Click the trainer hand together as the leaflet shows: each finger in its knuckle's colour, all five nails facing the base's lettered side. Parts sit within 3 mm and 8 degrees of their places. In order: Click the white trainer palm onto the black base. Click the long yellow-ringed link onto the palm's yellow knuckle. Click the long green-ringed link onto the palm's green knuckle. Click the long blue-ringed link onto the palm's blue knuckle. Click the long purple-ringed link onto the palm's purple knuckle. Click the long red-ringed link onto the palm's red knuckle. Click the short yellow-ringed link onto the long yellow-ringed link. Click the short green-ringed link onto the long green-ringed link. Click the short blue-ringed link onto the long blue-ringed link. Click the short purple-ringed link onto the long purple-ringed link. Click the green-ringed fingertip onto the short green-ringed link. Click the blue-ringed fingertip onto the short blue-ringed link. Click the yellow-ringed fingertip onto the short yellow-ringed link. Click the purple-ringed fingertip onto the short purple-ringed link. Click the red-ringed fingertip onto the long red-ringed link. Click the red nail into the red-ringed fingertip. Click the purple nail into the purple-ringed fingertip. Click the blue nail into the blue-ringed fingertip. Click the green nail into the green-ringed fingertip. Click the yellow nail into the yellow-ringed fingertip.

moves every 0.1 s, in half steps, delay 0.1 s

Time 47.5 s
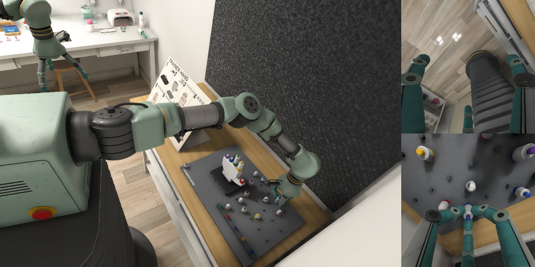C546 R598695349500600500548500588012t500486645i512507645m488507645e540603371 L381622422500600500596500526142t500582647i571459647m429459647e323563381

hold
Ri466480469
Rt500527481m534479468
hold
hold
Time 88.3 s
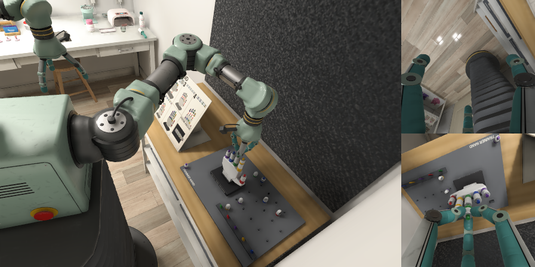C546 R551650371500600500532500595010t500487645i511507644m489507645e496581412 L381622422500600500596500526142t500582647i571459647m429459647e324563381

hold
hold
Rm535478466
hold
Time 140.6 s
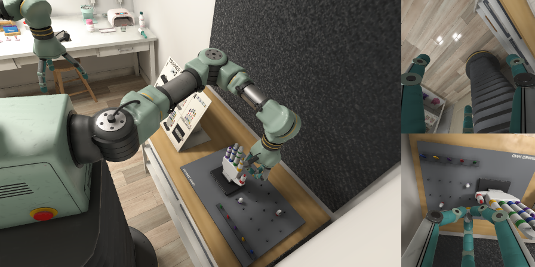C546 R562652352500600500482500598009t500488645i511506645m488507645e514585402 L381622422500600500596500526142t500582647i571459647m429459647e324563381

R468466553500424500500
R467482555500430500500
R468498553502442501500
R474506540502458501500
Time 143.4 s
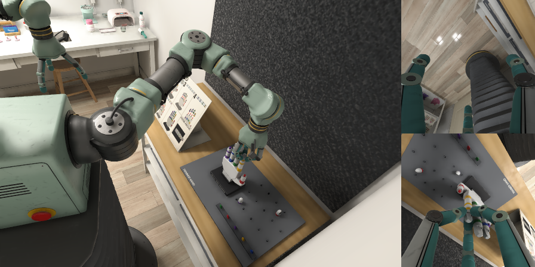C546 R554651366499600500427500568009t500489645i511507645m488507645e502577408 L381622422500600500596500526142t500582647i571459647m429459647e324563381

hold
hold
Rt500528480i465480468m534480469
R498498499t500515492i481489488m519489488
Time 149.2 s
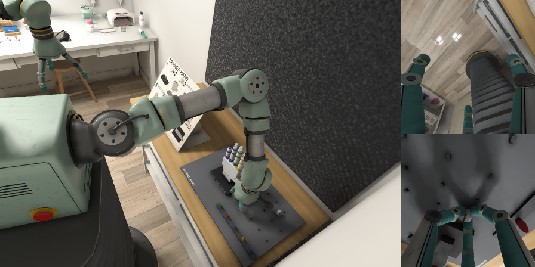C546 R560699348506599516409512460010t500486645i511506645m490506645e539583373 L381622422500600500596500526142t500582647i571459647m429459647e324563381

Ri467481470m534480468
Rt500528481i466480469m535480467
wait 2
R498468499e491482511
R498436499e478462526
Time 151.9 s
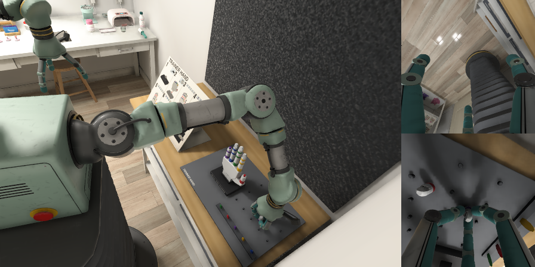C546 R577699330501600503408502460014t500485646i513508645m488507646e544589364 L381622422500600500596500526142t500582647i571459647m429459647e324563381

R498492499500498500500t500491500i507504500m491505500
R497482498500488500500t500487501i511506501m487507501
R498474496500476500500t500490501m489506501
R499470497497458501500
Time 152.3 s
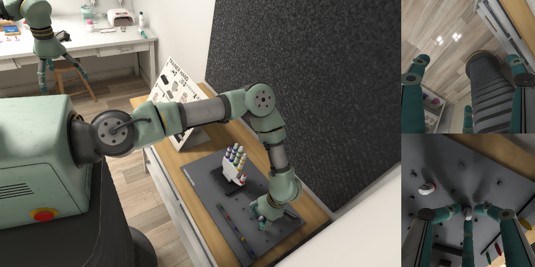C546 R577698330501600503410502457033t500474646i520512646m479512646e544589364 L381622422500600500596500526142t500582647i571459647m429459647e324563381

R499474497497444501500
R498476499497434501500
R498476499497432501500
R498476499497432501500
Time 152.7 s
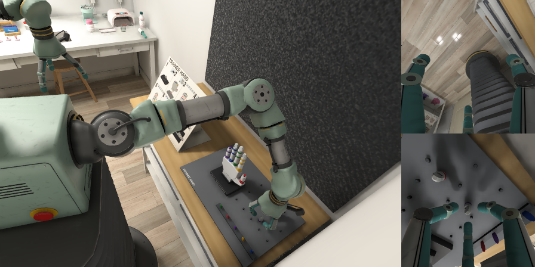C546 R577694330500600502428501431041t500472646i524514646m475514646e543586366 L381622422500600500596500526142t500582647i571459647m429459647e324563381

R498478499497436501500
R498484496498454499500
hold
hold
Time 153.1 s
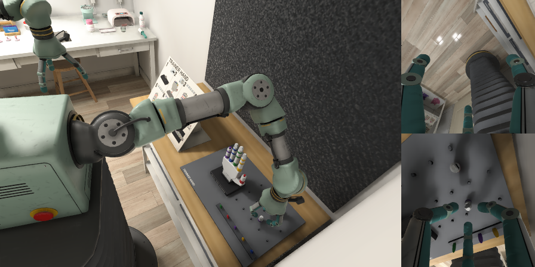C546 R577691330499600500455500411041t500472646i524514646m475514646e542584367 L381622422500600500596500526142t500582647i571459647m429459647e324563381

hold
hold
R501516498500504500500t500507500i494496500m506496500
R501534498501506498500t500511500i491494500m510495500
R499548497t500511500i491494500m510495500
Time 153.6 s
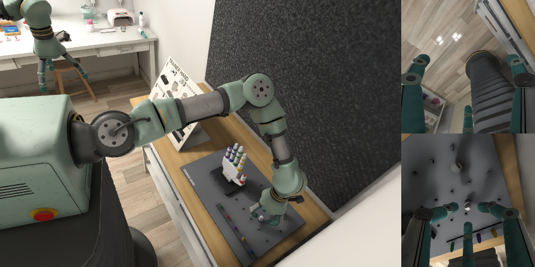C546 R577691330500600500456500410039t500473646i524514646m476514646e542584367 L381622422500600500596500526142t500582647i571459647m429459647e324563381

R499546497t500510500i491495500m510495500
R498530499t500508497i489494495m510494495
R498514499t500502500i498499500m502499500
Rt500505497i493496496m507495496
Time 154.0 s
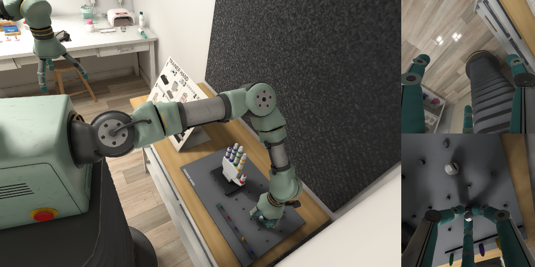C546 R577699330500600500454500411014t500485646i513507646m487508646e544588363 L381622422500600500596500526142t500582647i571459647m429459647e324563381

Rt500516491i480489487m520488487
Rt500527482i467481472m532481472
Rt500530479i464479467m536479467
hold
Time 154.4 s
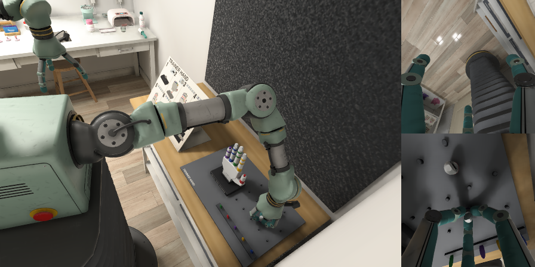C546 R577699331500600500454500411010t500488644i512506645m489507644e544588363 L381622422500600500596500526142t500582647i571459647m429459647e324563381

Ri465480467
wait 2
R498472499
R497446501500504500500
R492426509500524500500
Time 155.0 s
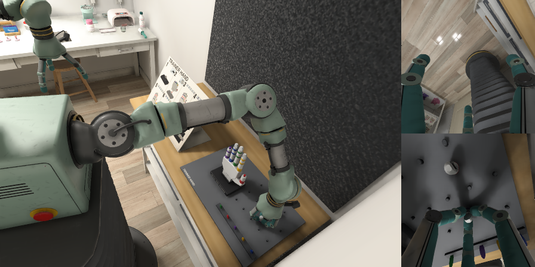C546 R577699331500600500454500411009t500488644i512506644m489507644e544588364 L381622422500600500596500526142t500582647i571459647m429459647e324563381

R482426517500546500500
R478430526500566500500
R475434531500576500500
R475434531500580500500
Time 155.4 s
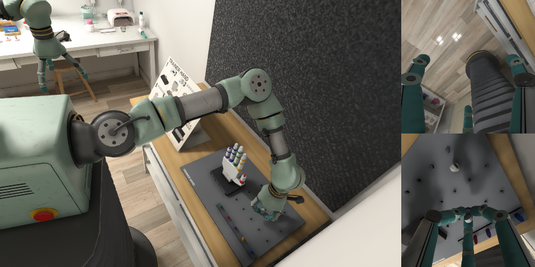C546 R575687334501600500436501423009t500488644i512506644m489507644e540581371 L381622422500600500596500526142t500582647i571459647m429459647e324563381

R474434533502580501500
R474434533502578501500
R475436536502578501500
R476436534500580500500
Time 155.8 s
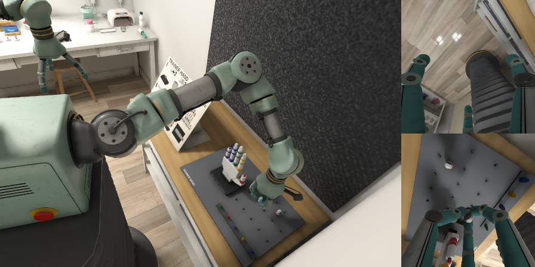C546 R571677339501600500409501459009t500488644i512506644m489507644e533576380 L381622422500600500596500526142t500582647i571459647m429459647e324563381

R475436536500580500500
R474436533499580502500
R474434533502580501500
R474434533502580501500
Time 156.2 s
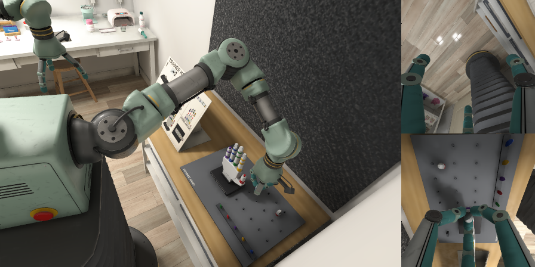C546 R567666346501600500400501505009t500488644i512506644m489507644e525572389 L381622422500600500596500526142t500582647i571459647m429459647e324563381

R476436534502580501500
R476436534500580500500
R476436534500580500500
R475434536500580500500
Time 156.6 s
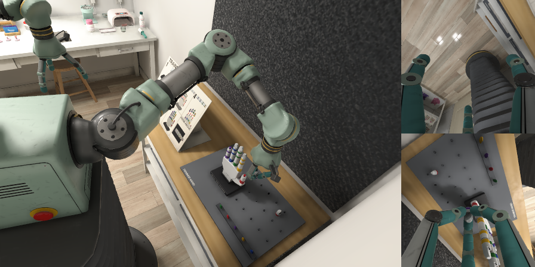C546 R563656352501600500413501549009t500488644i512506644m489507644e516571397 L381622422500600500596500526142t500582647i571459647m429459647e324563381

R476434534502578501500
R473436535502578501500
R473438535502580501500
R471440538500580500500
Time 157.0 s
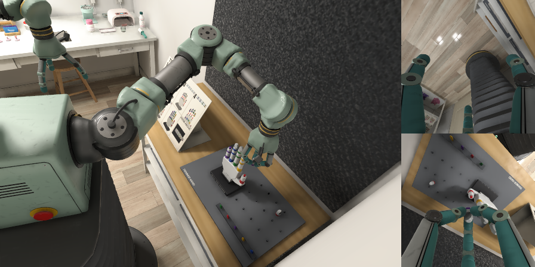C546 R559645358501600500444501583009t500488644i512506644m489507644e508570403 L381622422500600500596500526142t500582647i571459647m429459647e324563381

R471442541500580500500
R468448546500580500500
R466456549502580501500
R462468552502580501500
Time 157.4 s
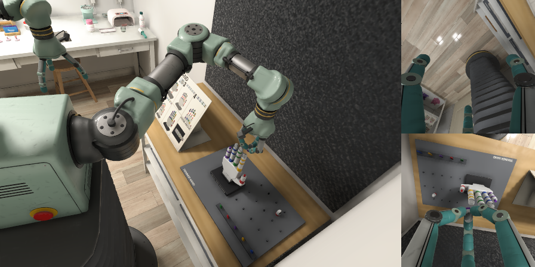C546 R554636365501600499487501599009t500488644i512506644m489507644e499572408 L381622422500600500596500526142t500582647i571459647m429459647e324563381

R460482555502578501500
R460502555502570501500
R461526553502558501500
R467560543502536501500
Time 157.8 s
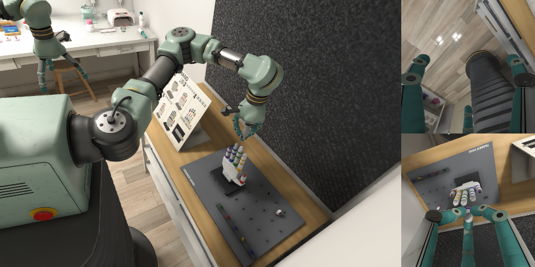C546 R548632375500600499532501595009t500488644i512506644m489507644e490578414 L381622422500600500596500526142t500582647i571459647m429459647e324563381

R478590531500518500500
R487598516
R495586504
R497552498502500501500
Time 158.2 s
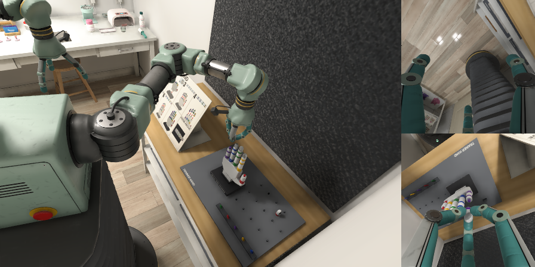C546 R544645382500600499547501588009t500488644i512506644m489507644e485593417 L381622422500600500596500526142t500582647i571459647m429459647e324563381

R498524496
hold
hold
hold
